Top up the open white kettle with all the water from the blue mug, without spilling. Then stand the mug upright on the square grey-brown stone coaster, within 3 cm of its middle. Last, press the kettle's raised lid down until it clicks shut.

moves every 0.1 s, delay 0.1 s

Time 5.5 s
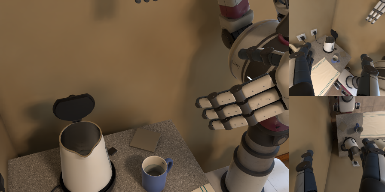C540 R498570446500600500534500406126t500425645i523574647m500574647r477574647e557550482 L537571342434552554553482583126t500576645i523426647m500426647r477426647e635593299

hold
L499500501
L496502506501502501500
L491505514502505502500
L485508522504507504500
L480511530506508506500e491501499
L476514536508509507500e489502499
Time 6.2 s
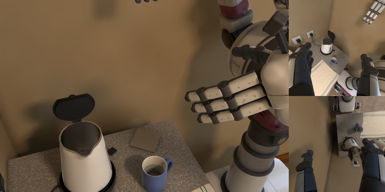C540 R498570446500600500534500406126t500425645i523574647m500574647r477574647e557550482 L532573349436547561560481578126t500576645i523426647m500426647r477426647e631593298

L473518541511510508500e485503499
L471522543514508508500e482505499
L469526541515505507500e480507498
L469531538517501506500e478509498
L469539534517496504500e478511498
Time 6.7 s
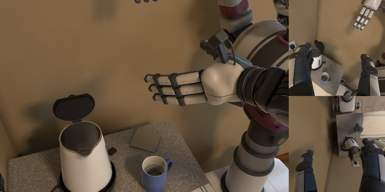C540 R498570446500600500534500406126t500425645i523574647m500574647r477574647e557550482 L519582369441526576572475565126t500576645i523426647m500426647r477426647e624594298

L469548527516491500500e477512499
L470558520513487496500e477513499
L474569513509484493500e477516499
L482578508504482489500e478516500
L491585503499481486500e480517500
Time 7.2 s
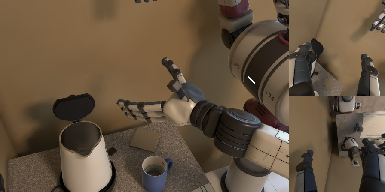C540 R498570446500600500534500406126t500425645i523574647m500574647r477574647e557550482 L503609382428509569560457567126t500576645i523426647m500426647r477426647e611601298

L501587500495482483500e482514501
L511585498492484482500e483513502
L519578498489488482500e485513502
L523568497489491483500e488511501
L524557497490493484500e490508501
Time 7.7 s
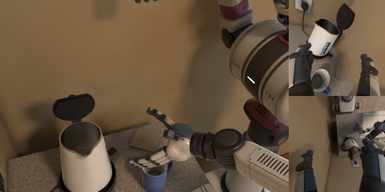C540 R498569446500600500534500406126t500425645i523574647m500574647r477574647e557550482 L506657382419541541521454586126t500576645i523426647m500426647r477426647e601611298

L522543497491496487500e491506501
L516529498493498491500
L508514499
L503504500499499498500
hold
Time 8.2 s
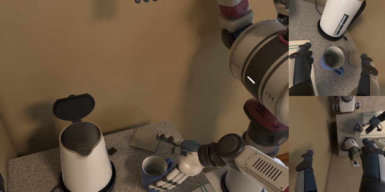C540 R498570446500600500534500406126t500425645i523574647m500574647r477574647e557550482 L515675380424558531509462592126t500576645i523426647m500426647r477426647e599613299

L499499500
hold
L500501501499500500500t500493500i500507500m500507500r500507500
L500504503497498499500t500488500i500512500m500512500r500512500
L500507505495495497500t500488500i500512500m500512500r500512500
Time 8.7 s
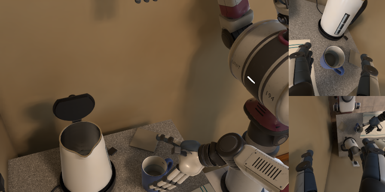C540 R498570446500600500534500406126t500425645i523574647m500574647r477574647e557550482 L515675380425558530508463592126t500574645i523428647m500428647r477428647e598613299

L500509505493492496500t500491500i500511500m500511500r500511500
L500511505491491495500t500493500i500511500m500511500r500511500
L499512506489490494500t500494500i500509500m500509500r500509500
L498511505488488493500t500494500i500504500m500504500r500504500
L498512505488488493500t500493499i500503500m500503500r500503500
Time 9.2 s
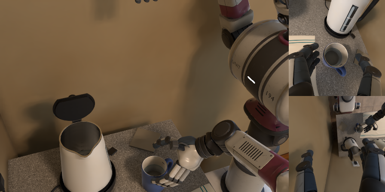C540 R498569446500600500534500406126t500425645i523574647m500574647r477574647e557550482 L515680382426567511493476597096t500560646i523446647m500446647r477446647e584609308

L499512504489489494500t500497500i500504500m500504500r500504500
L499512503490490494500t500502500i500501500m500501500r500501500
L498511502491492495500t500499500i500501500m500501500r500501500e476502525
L497510502494494497500t500484500i500507500m500507500r500507500
L498509501497497498500t500497500i500501500m500501500r500501500
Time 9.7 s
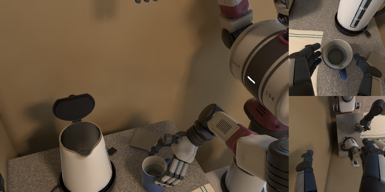C540 R498569446500600500534500406126t500425645i523574647m500574647r477574647e557550482 L514686384434574484473497596090t500557646i523449647m500449647r477449647e568606324

L498509500t500499499i500498500m500498500r500498500
L498509500
L498508500
L498508500t500496500i500504500m500504500r500504500
L499507499t500495500
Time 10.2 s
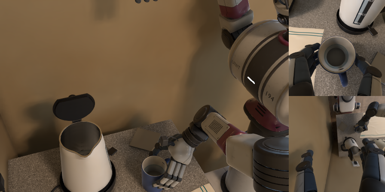C540 R498570446500600500534500406126t500425645i523574647m500574647r477574647e557551482 L513691384436574480470500595085t500552645i523449647m500449647r477449647e564610327

L499506499
L499505500t500497500i500504500m500504500r500504500
L499505500i500504500m500504500r500504500
Li500504500m500504500r500504500
Lt500497500i500505500m500499500r500505500
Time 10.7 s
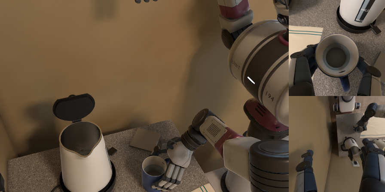C540 R498570446500600500534500406126t500425645i523574647m500574647r477574647e557551482 L512694383436574480470500595075t500548645i523456647m500454647r477456647e563612327

Li500505500r500505500
Lt500496500i500505500r500500499
Lt500501500i500500499
Lt500490499i500505499m500506499r500506499
Lt500475496i500512498m500513499r500514499
Lt500463491i500520497m500520498r500521498
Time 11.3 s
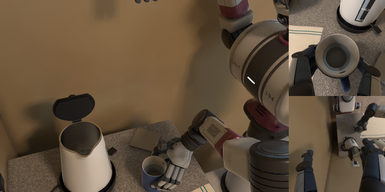C540 R498570446500600500534500406126t500425645i523574647m500574647r477574647e557551482 L512694383436574480470500596073t500545645i523459646m500455647r477458646e563612327

hold
Lt500462490i500522497m500521498r500522497
L500497500
L500492499
L498483496
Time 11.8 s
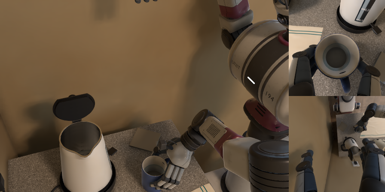C540 R498570446500600500534500406126t500425645i523574647m500574647r477574647e557551482 L512694383436575480470500596070t500544645i523461646m500456647r477459646e564611327

L497474491
L495465484500502500500
L491460477500506500500
L486457472500510500500
L483457469500512501500
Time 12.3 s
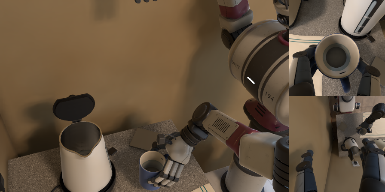C540 R498570446500600500534500406126t500425645i523574647m500574647r477574647e557551482 L510680377436575483474500597070t500544645i523461647m500456647r477459646e573601321

L480458469500513501500e539488477
L476460469500513500500e533493481
L471461471500513500500e524494488
L467462474500514500500e514494495
L464465478499514501500e504496500
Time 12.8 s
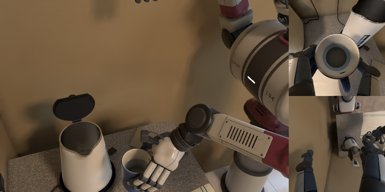C540 R498570446500600500534500406126t500425645i523574647m500574647r477574647e557550482 L495657360433575500500499600070t500544645i523461647m500456647r477459646e592594309

L459467482499514501500
L456471487499514500500
L453475495500513501500
L454481501500511501500
L459487505499509501500
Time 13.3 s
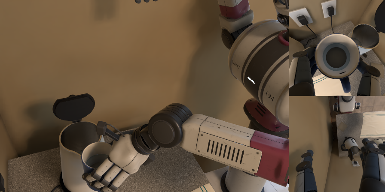C540 R498570446500600500534500406126t500425645i523574647m500574647r477574647e557550482 L472642354435574517524499597070t500544645i523461647m500456647r477459646e582597315

L467491507499507501500
L477495507499505500500
L486497505500503500500
L494498503
hold
